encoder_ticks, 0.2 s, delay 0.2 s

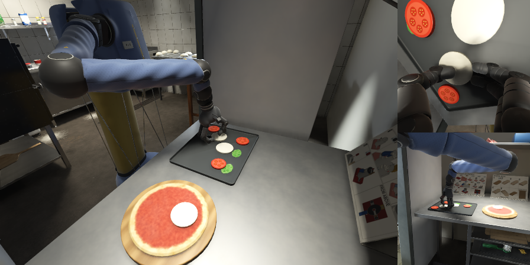R joints 75 53 -86 108 -69 -13 -87, 749 -262 14, 18 19 -97, -65 -71 -26, 31, tips 0 -28 159, 15 25 160, -15 26 160. Torso joints 720. Base. Camera 947 -1018 516, -31 80 -52, 94 34 -4
2897,2653,1066,3272,1260,1901,1058,31,0,-28,159,15,25,160,-15,26,160,720,0,0,2048

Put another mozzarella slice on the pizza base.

2910,2613,1061,3215,1258,1951,891,31,0,-28,159,15,26,160,-15,26,160,720,0,0,2048
